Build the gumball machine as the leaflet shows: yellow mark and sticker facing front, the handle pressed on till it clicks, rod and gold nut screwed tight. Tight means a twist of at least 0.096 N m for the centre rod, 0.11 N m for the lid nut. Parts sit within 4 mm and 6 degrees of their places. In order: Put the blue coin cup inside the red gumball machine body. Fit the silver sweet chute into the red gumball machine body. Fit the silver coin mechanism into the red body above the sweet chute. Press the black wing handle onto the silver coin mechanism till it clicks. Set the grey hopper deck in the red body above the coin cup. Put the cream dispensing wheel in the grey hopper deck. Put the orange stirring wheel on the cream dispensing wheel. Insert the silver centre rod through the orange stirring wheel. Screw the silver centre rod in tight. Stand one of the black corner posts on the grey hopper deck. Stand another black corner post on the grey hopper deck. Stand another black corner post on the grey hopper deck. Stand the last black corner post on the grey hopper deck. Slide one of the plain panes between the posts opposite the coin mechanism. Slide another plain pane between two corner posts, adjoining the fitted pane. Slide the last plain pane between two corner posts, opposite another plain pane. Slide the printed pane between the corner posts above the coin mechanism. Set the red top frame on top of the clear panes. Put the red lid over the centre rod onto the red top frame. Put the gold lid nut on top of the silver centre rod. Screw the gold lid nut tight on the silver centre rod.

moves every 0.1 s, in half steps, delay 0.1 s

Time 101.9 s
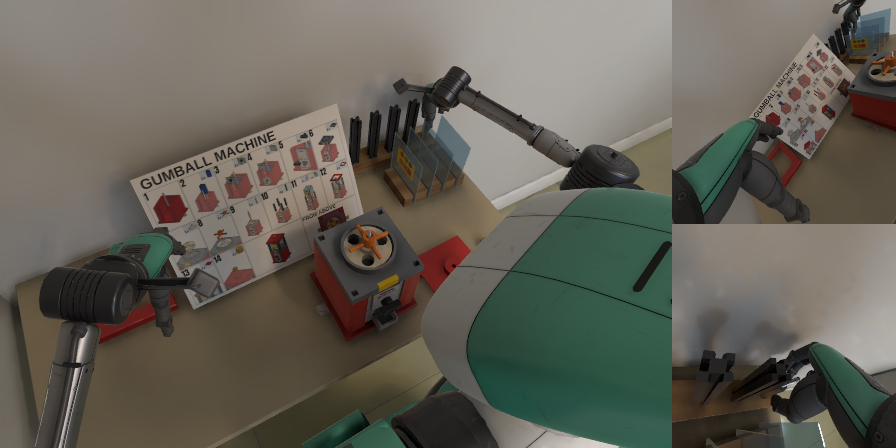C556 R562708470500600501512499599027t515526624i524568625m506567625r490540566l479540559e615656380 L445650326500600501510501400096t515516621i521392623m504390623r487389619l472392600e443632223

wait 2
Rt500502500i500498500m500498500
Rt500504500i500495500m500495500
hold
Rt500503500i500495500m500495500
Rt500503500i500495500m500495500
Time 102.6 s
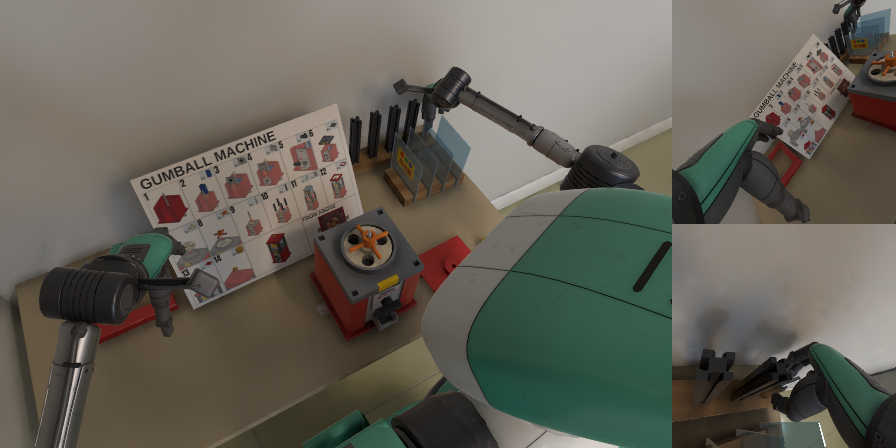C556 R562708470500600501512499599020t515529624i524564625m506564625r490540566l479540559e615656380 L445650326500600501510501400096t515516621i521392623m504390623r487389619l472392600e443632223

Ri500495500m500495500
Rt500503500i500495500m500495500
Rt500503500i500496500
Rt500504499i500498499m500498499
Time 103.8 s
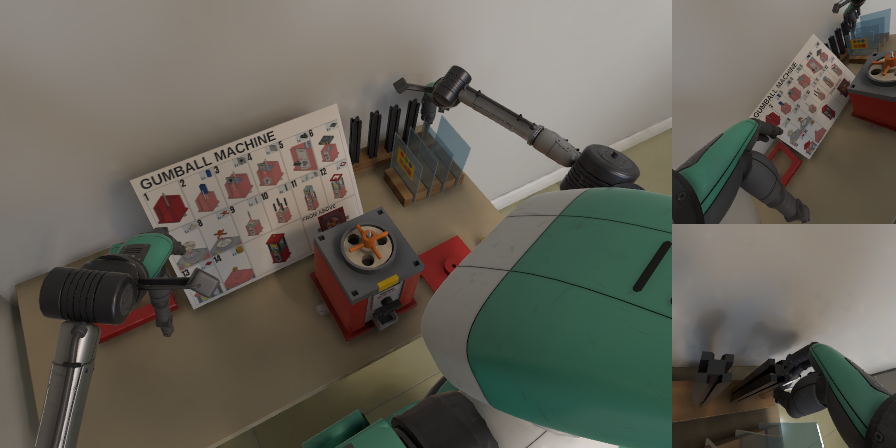C556 R562706470500600501512499599005t516536623i525557625m505556624r490540561l479540555e616656381 L445650326500600501510501400096t515516621i521392623m504390623r487389619l472392600e443632224

R500440497t502522491i496487495r500501497l500501498
R499424496e508470509
R499408496500498500500t502520492m500489495l500501498e506462509
R497396494r499501499e503460509
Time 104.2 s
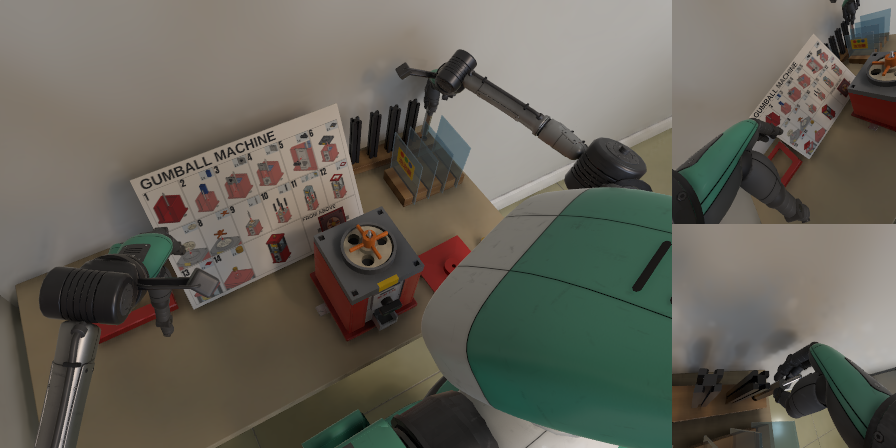C556 R562695470500600502512498599006t516536623i524558625m506556625r491541558l479541553e617652382 L445650326500600501510501400096t515516621i521392623m504390623r487389619l472392600e443632224

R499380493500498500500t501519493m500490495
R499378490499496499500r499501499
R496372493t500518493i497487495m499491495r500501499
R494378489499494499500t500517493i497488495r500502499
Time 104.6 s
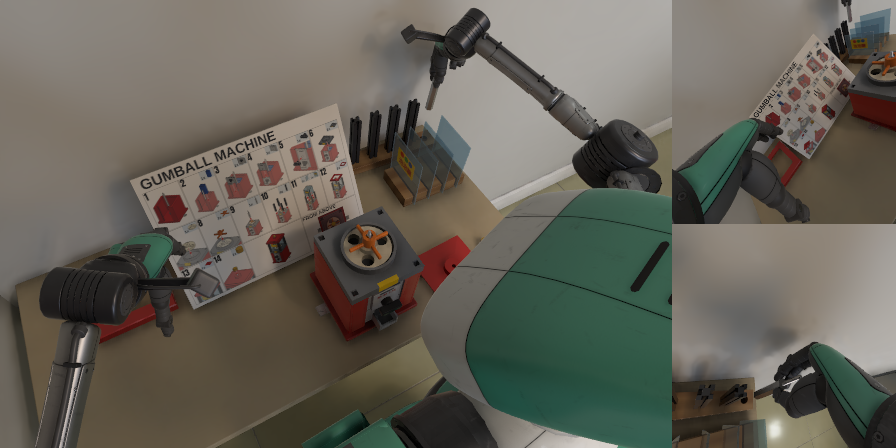C556 R561672469500600502510498599006t517536623i524558625m506555625r490541557l478541551e617643383 L445650326500600501510501400096t515516621i521392623m504390623r487389619l472392600e443632224

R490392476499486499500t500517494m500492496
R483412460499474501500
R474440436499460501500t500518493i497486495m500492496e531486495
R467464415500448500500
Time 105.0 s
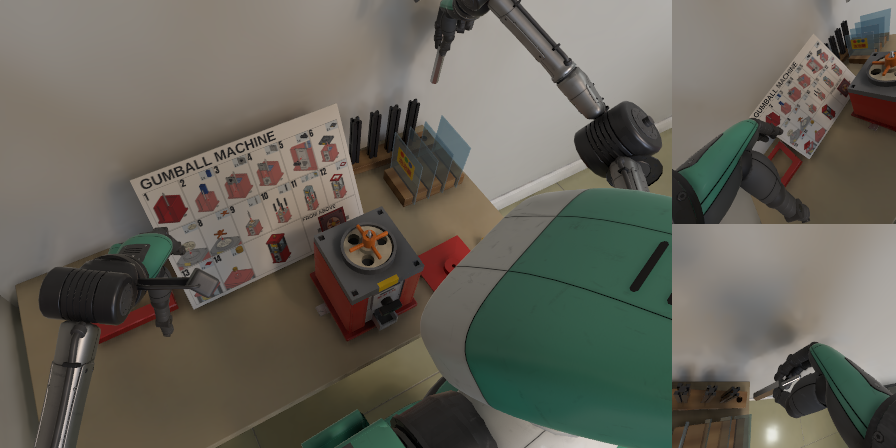C556 R559649464500600501500499600006t516536623i524558625m506555624r490543556l478541551e615636384 L445650326500600501510501400096t515516621i521392623m504390623r487389619l472392600e443632224

R460484396500438500500
R454494385497432500500
R453500381497430500500t500517494m501492496
R453500381499430501500
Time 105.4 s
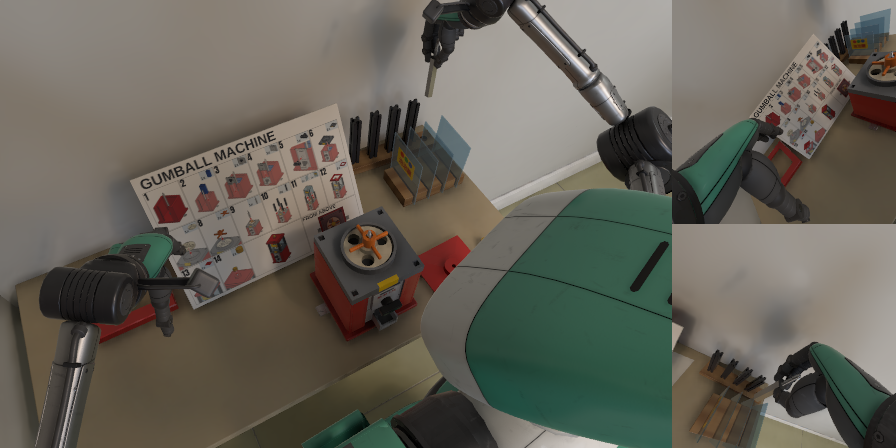C556 R551644443500600501459499591005t516536623i524558626m505555624r490543556l478541551e624637382 L445650326500600501510501400096t515516621i521392623m504390623r487389619l472392600e443632224

R453500381499430501500e520510492
R453500381497428500500t500516494i497489495m500493496e510506496
R453500381497428500500t499515494
R451502379499430501500t499514495m500494497
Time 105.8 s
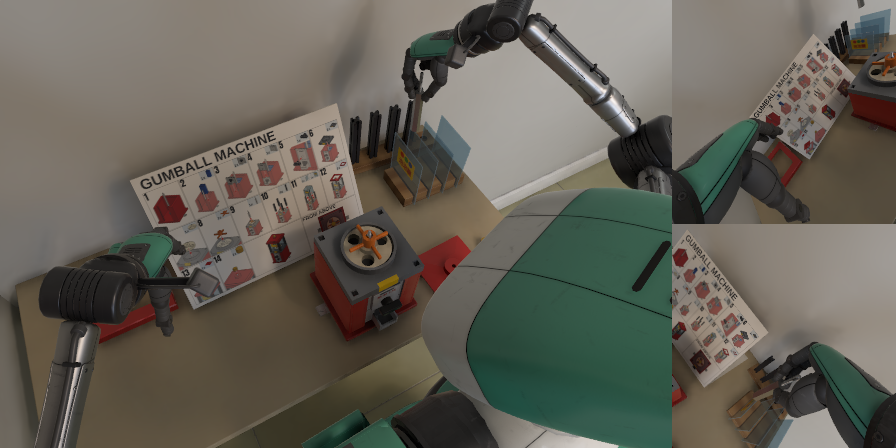C556 R541644419500600502420499560006t516536623i524558626m506555625r490543556l478541551e629639380 L445650326500600501510501400096t515516621i521392623m504390623r487389619l472392600e443632224

R450500381499430501500t499515494i497487495
R451502379497430500500t500517493i497486494m500492496
R451500379497428500500t500518493
R453500381499430501500
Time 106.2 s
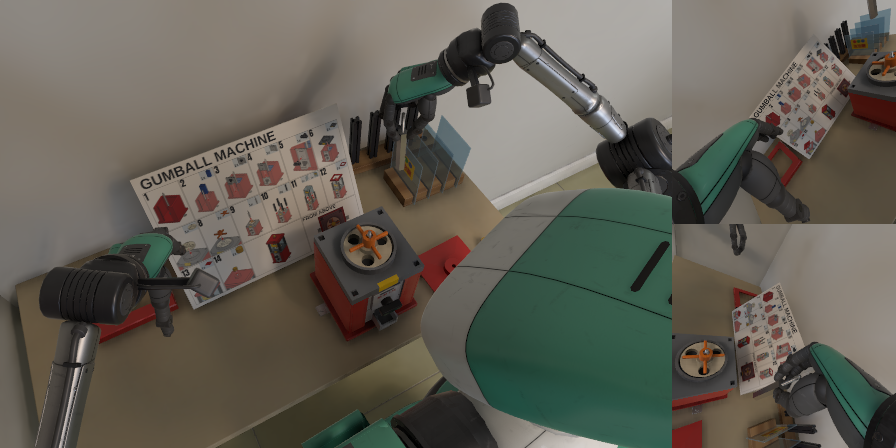C556 R531644394499600502401499514006t516536623i524558625m506555625r490543556l478541551e624642382 L445650326500600501510501400096t515516621i521392623m504390623r487389619l472392600e443632224

R456504389499434501500
R463510402499442499500
R471514425499456499500
R479514448499470501500e470506501
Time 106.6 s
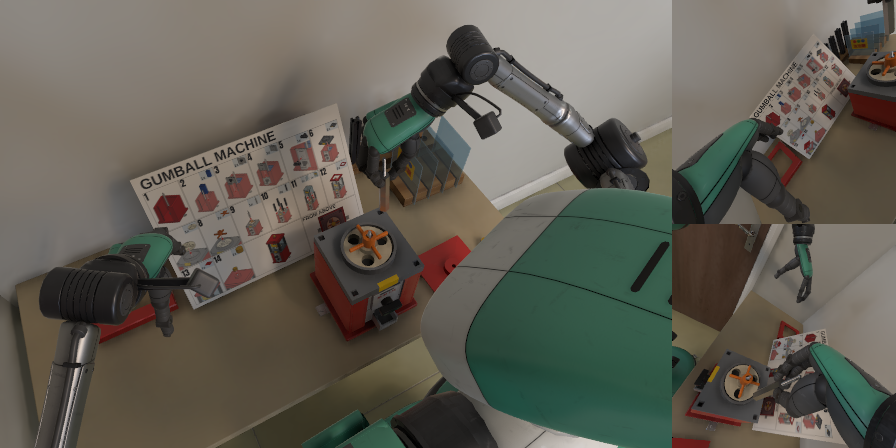C556 R521645371499600502406500467005t516536623i524558625m506555624r490543556l478541551e612645384 L445650326500600501510501400096t515516621i521392623m504390623r487389619l472392600e443632224

R489514472499482501500
R496512490
R500508497
R500502500
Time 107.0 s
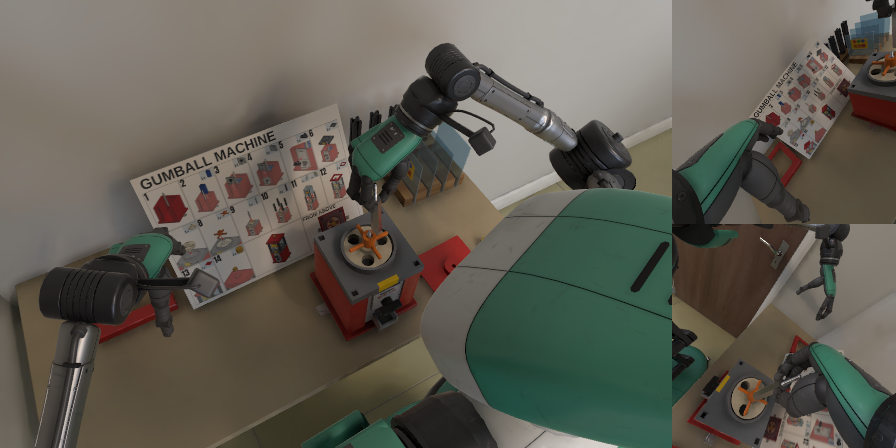C556 R518648364499600501412499453005t516536623i524558625m506555624r490543556l478541551e608646384 L445650326500600501510501400096t515516621i521392623m504390623r487389619l472392600e443632224

hold
hold
hold
R500500500500500506500
R500502500500500511500
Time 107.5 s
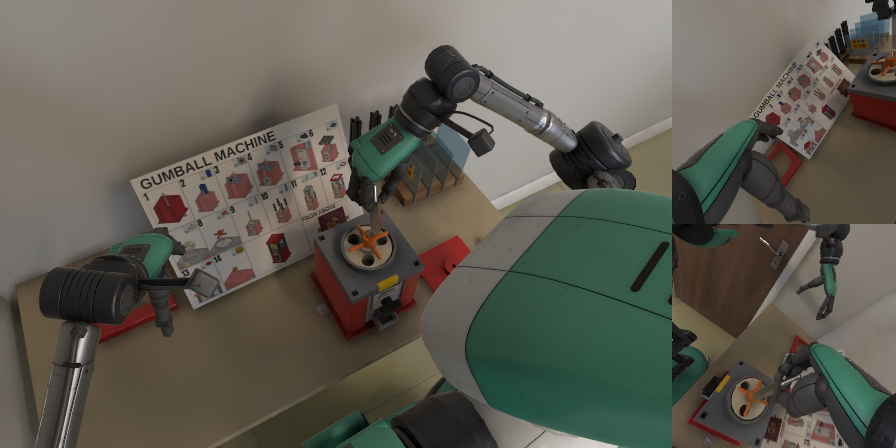C556 R518648364499600501412499453005t516536623i524558625m506555624r490543556l478541551e608646384 L445650326500600501510501400096t515516621i521392623m504390623r487389619l472392600e443632224

R501506501500500514500
R500510500500500511500
R500512500500500508500
R500512500
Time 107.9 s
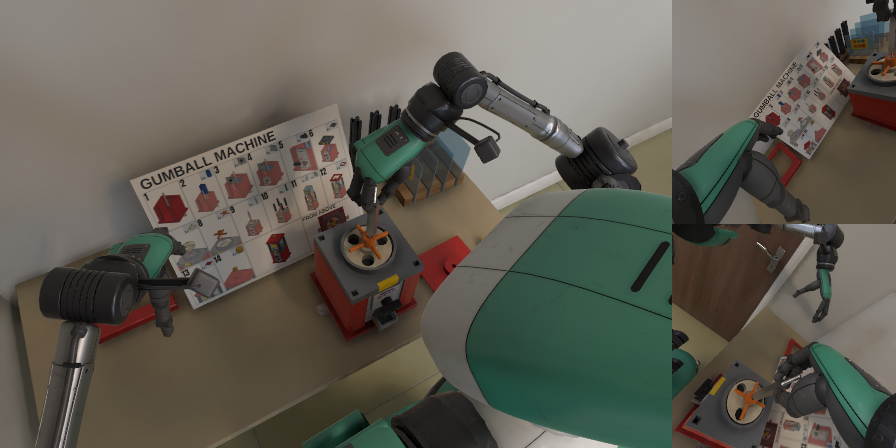C556 R518650365490600501412492453005t516536623i524557625m506555624r490543556l478541551e612649383 L445650326500600501510501400096t515516621i521392623m504390623r487389619l472392600e443632224

R500510500
R500506500
R500504500
Rt499518493i496486494
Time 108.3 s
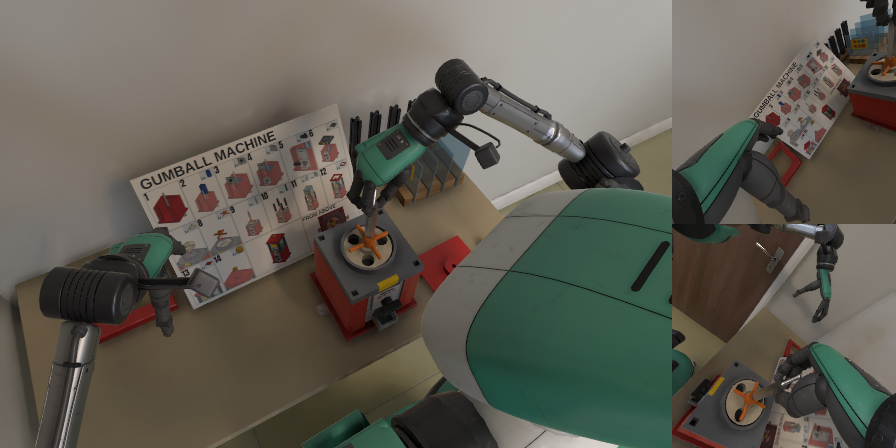C556 R518651365488599501412490453005t516536623i524557625m506555624r490543556l478541551e613651382 L445650326500600501510501400096t515516621i521392623m504390623r487389619l472392600e443632224

hold
hold
R500500500
hold
hold
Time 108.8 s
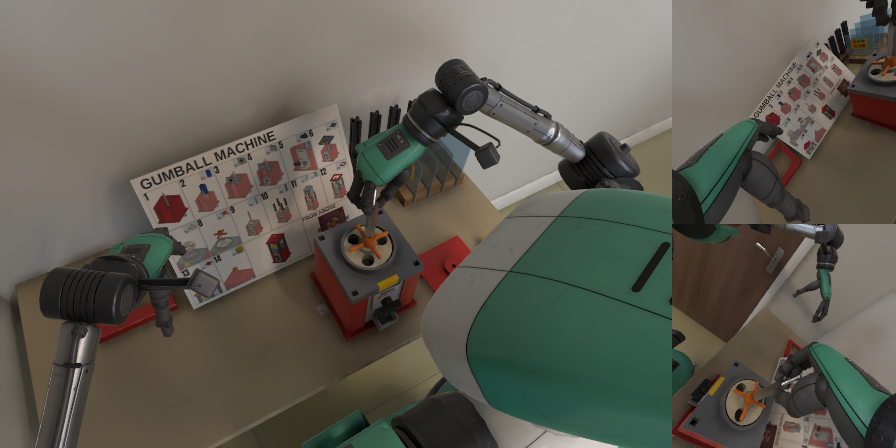C556 R518651365488599501412490453006t515536623i523558625m505555624r490543556l478541551e613651382 L445650326500600501510501400096t515516621i521392623m504390623r487389619l472392600e443632224

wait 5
R500502500500516500500t499516494i498488495m500493497
R500504500500534500500t499507498i499495498m500497499
R501504499499554499500t500501500i500499500m500499500
R501504499499572499500m500499500
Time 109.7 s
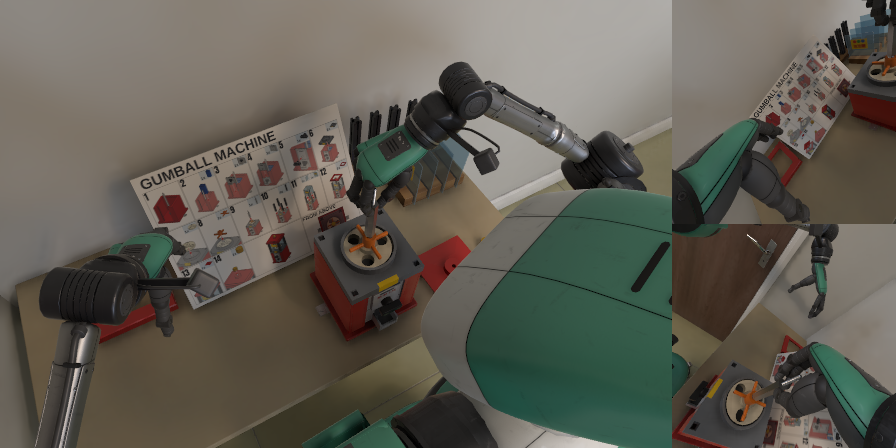C556 R518651365489599503407490463006t515536623i524558625m505555625r490543556l478541551e615650382 L445650326500600501510501400096t515516621i521392623m504390623r487389619l472392600e443632224

R501506499499590499500t500501500i499499500
R503506497500602500500
R501504499500608500500
R500504497500612500500i499497499e421456514
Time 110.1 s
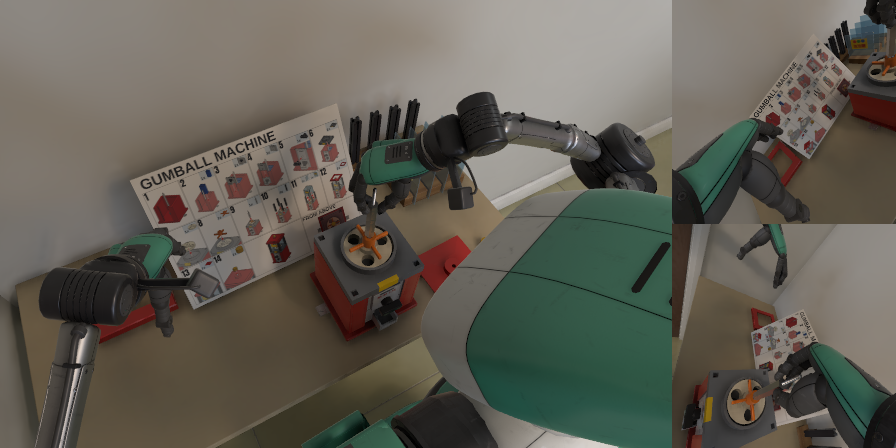C556 R518651364492599507403491522008t515535624i524560626m505556625r490543556l478541551e616645383 L445650326500600501510501400096t515516621i521392623m504390623r487389619l472392600e443632224

R500504497499612499500t500502499i499496499e412418508
R500504497499612499500m501498499e414386498
R500504497500610497500t500503499i499495499e415362480
R501502499500610497500e424342457 Le501500501
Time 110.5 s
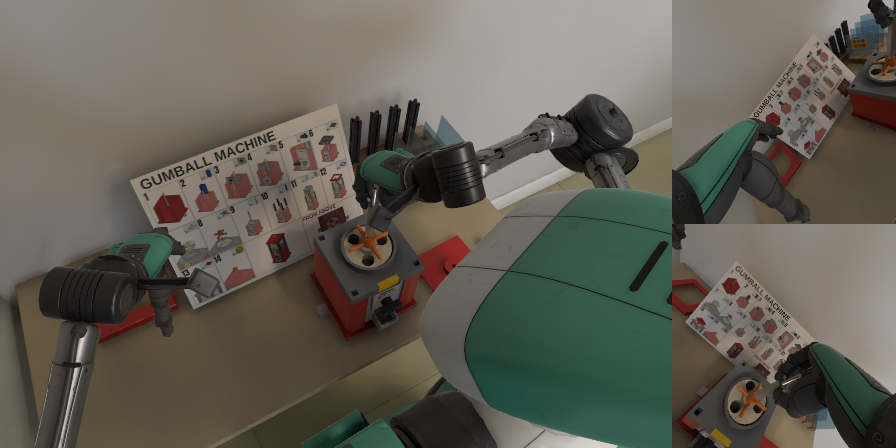C556 R518652364498600509448492585008t516535623i524560626m505555625r490543556l478541551e600630385 L445650326500600501510501400096t515516621i521392623m504390623r487389619l472392600e443632224

R500502500500612497500t500501500i499496499m501500500r500497510l501498508e430344437
R501502501501612499500t500505499i499495498m500498499r500497508l501498506e430368423
R501500501501612499500t500506498i499495498r500499503l500500502e433404423
R501500501499604499500r500500497l500500498e440436433
